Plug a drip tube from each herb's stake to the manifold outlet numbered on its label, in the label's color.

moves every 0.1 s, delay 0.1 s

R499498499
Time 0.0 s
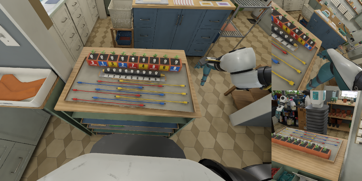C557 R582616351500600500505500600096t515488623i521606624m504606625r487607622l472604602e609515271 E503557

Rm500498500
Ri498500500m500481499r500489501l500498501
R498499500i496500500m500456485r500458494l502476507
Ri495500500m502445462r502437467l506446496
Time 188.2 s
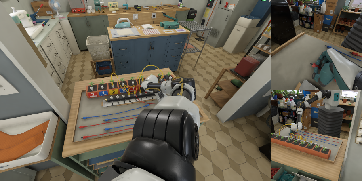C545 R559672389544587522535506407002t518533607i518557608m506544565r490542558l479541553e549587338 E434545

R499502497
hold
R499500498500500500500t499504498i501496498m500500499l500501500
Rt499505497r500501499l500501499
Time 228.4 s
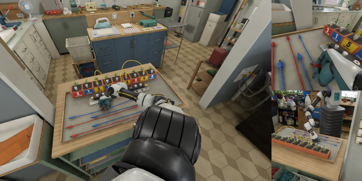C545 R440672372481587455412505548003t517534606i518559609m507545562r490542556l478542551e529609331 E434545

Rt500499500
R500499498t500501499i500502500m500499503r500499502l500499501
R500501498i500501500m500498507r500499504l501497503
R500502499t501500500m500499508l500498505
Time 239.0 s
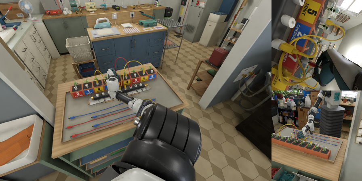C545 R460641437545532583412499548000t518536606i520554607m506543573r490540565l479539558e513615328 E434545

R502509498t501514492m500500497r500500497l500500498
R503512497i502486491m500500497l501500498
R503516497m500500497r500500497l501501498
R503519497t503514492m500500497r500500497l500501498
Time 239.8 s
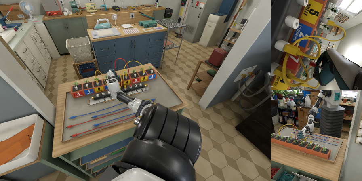C545 R460643439544531584412497547000t517538605i519554607m506543565r490540558l479540553e511615330 E434545

R502510499m500501499r499501499l500501499
R502507499
R502504499
Rm500501499r500501499l500501499
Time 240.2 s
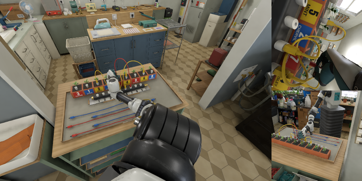C545 R460643438544532584412498548000t517538605i519554607m506544564r490541557l478541552e512615329 E434545

R501504499
hold
hold
R501501499t502512493i502488492m500500501l500499501
R501499499t501504498i500497497m500499505r500499504l501498502
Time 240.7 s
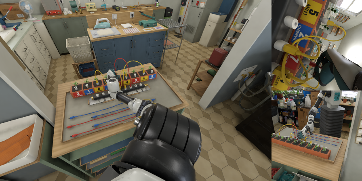C545 R460643438545532583412498548000t517538605i519554607m506545563r490542556l478542551e512615328 E434545

R501498499t501495501i499507500m500501507r500498508l501499505
R501498498t500491503i498511501m500499509l501498505
R498496492t500490503i498511501
R495495485t500493500i499506500r500500502l500500502
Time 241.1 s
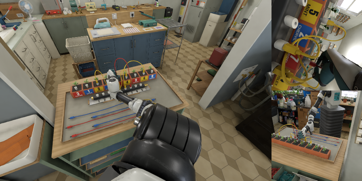C545 R460643437545533583412499548000t518536605i519557607m507545568r490540562l479540554e513615328 E434545

R496494476t500498499i500502500m500500502r500500502l500500502
R501493468t500501499r500500502
R507492459498501502500l500500502
R511492453495503505500i500499500
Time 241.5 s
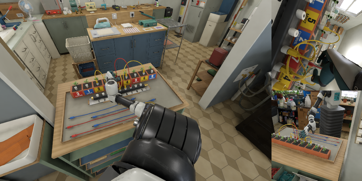C545 R460641427545533583412499548012t517528607i518566608m506544574r490540565l479539558e519618324 E434545

R509496451490505511500l500500501
R502500452486507516500
R495503456483508519500
R489506459482509520500
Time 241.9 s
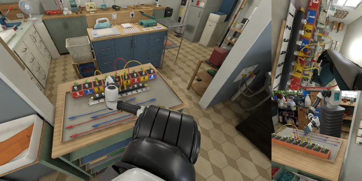C545 R462640407543550575416493553011t517529607i518565608m507544574r490540566l478539559e531618320 E434545

R486507463481509520500
R485508466481508520500
R486508468482508520500
R487508468482508520500
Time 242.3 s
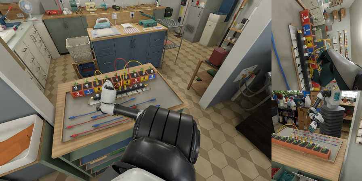C545 R457645390531580552427485566011t517529607i518565608m507544574r490540566l478539559e532621317 E434545

R486507468482508520500
R486507469482508520500
R486509468481508520500
R486509469482508520500
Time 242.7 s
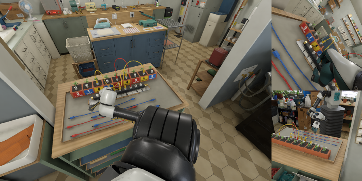C545 R450650375508596525441485579011t517529607i518565608m507544574r490540566l478539559e535621314 E434545

R485509467482508520500
R485509465482507520500
R484510463482507520500
R483512462482508519500
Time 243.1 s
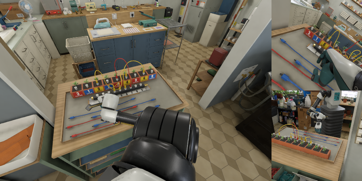C545 R443654360480598499454492589011t517529607i518565608m507544574r490540566l478539559e539622310 E434545

R484514464484507517500
R486517469487505515500
R491519481492503510500
R496519491496502505500
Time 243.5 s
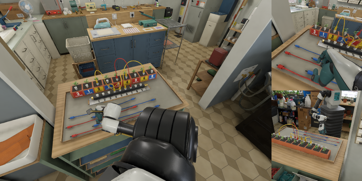C545 R436660344454587480464503593011t517529607i518565608m507544574r490540566l478539559e539628296 E434545

R499512497
hold
R499499500
hold
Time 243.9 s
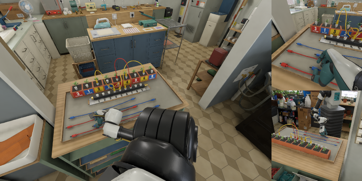C545 R435666342450583477466505594011t517529607i518565608m507544574r490540566l478539559e539629292 E434545

hold
hold
R498500500
hold
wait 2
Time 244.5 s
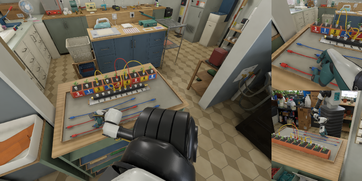C545 R434666342450584477466505594011t517529607i518565608m507544574r490540566l478539559e539629292 E434545

R498506497499499500500
R497512495499498500500
R498513495500498500500
R499510497
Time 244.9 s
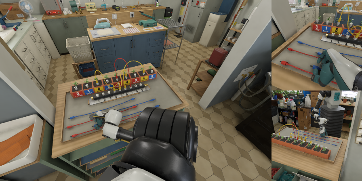C545 R434670341450583476464506593011t517529607i518565608m507544574r490540566l478539559e538630291 E434545

R499508499500499500500
R499506499
hold
R499500499
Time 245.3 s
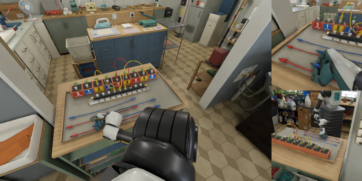C545 R434673340451583475463506593011t517529606i518565608m507544574r490540566l478539559e537630289 E434545

hold
hold
Rt500504500i501495500
hold
Rt500504500i500495500
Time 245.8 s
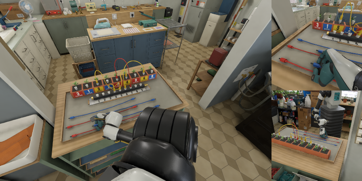C545 R434673340451583475463506593010t518529606i518565608m507544574r490540566l478539559e537630289 E434545

Rt500499500i500495500
Ri500495500
Ri501495500
Ri501495500
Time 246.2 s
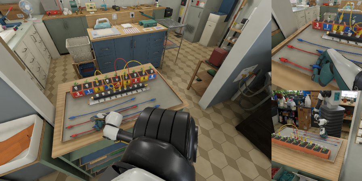C545 R434673340451583475463506593006t518530606i518557608m507544574r490540566l478539559e537630290 E434545

Rt500501500i500499499
Rt500504499i500497498m500500499r500500499l501500499
Rt500507498i501494496m500500497r500500497l501500497
Rt500508497i501493496
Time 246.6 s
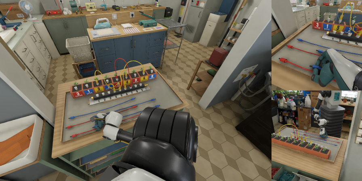C545 R434673340451583475463506593005t518530607i519555608m507544574r490540566l479539559e537630290 E434545

Rt500508496i501492496m500500497r500500497
R498498500m500500497r500500497l500500498
R498494499i502491496m500500497l500500498
R500492495t500507496i501492496m500500497r500500497l501501498
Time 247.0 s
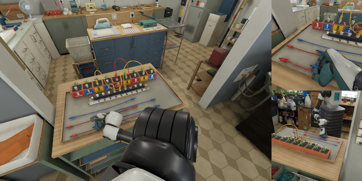C545 R434673340451583475463506593003t518532608i518556608m507544570r490540562l479539556e537630290 E434545

R503495490t500504497i501494497m500500497r500500497l501501498
R504501489t500503497m500500497r500501498l500501498
R501504493
R500505497r500502499
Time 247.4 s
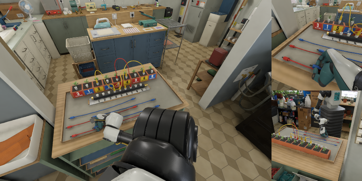C545 R435671338451583475463506593003t518532608i518556609m507544567r490540559l479540554e539630287 E434545

Rt499504497
Ri501493497
Rt499505497m500501499r499501499l500501499
Ri501492496m500501498r499501498
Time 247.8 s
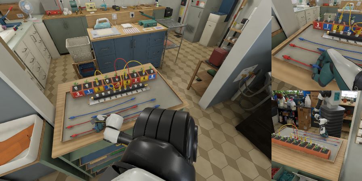C545 R435672337450583475463506593003t519532607i518556609m507544565r490542558l479541553e538631286 E434545

Rt500506496i502491495l500501499
R499502499t500503498i501495498m500500499r500500499
Rt499500500i500499500m500499501r501499501l500499501
R499502499t500497500i500502500
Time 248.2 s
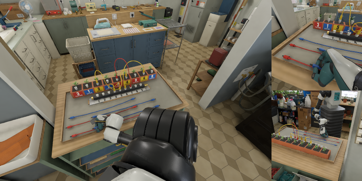C545 R435673337450583475463506593003t519533607i519556609m507545563r490543556l478542552e538631286 E434545

Rt499495502i499504500r500500501
Rt499494501i499509499m500500503r500499502l500500502
Rt499497499m500500506l501499504
Rt499502498m500500506r500499506l500500503
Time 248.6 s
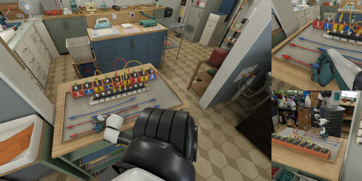C545 R435673337451583475463506593008t519529608i518559609m507544565r490542558l478541553e538631286 E434545

Ri500501500m499500506l500500503
R499500500i500499500l500500502
R499501500m500500503r500500503
R499502500r499500503l500500501
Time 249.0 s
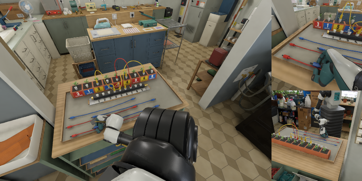C545 R435673337451583475463506593010t518530606i518565608m506544573r490540563l478540557e538631286 E434545

Ri500499500m500500501r499500504l500500501
hold
Ri500498500
Rr500501502l501499501
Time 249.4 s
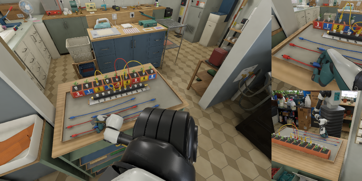C545 R435674337450583476463505593009t517530606i518564608m506544574r490540566l478540558e538631286 E434545

hold
Rt500505500i500495500r500501500l501499501
hold
Ri501495500
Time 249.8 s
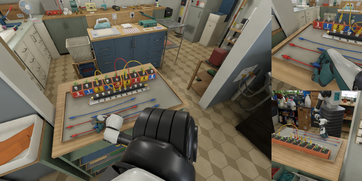C545 R435674337450583476463505593008t517530606i518564608m506544574r490540567l479539559e538631286 E434545

Ri500501500
Rt500498500i500499500
Rt501505496i502491495m500500499r500500498l500500499
Rt502514491i503483490m500500497r500500497l500500497
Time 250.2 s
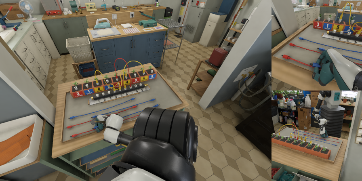C545 R435674337451583476463505593003t517534606i518561608m506544574r490540566l479539559e538631286 E434545

Rt503521487i505479486
R500500498m500500497r500500497l501501497
R500496498i503481488m500500497r500500497
R499492498m500500497r500500497l501501498
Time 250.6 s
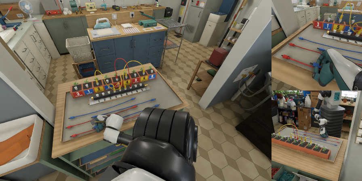C545 R435674337451584475463505593000t518535605i519557606m506544571r490540564l479539556e538631286 E434545

R499489499t501517490i503484491m500500497r500500497l500500498
R499488499t501512493i502488493m500500497l500500498
R499488500t500509496i501491496m500500497r500501497l500500498
R499487500t501509495m500500497l500501498
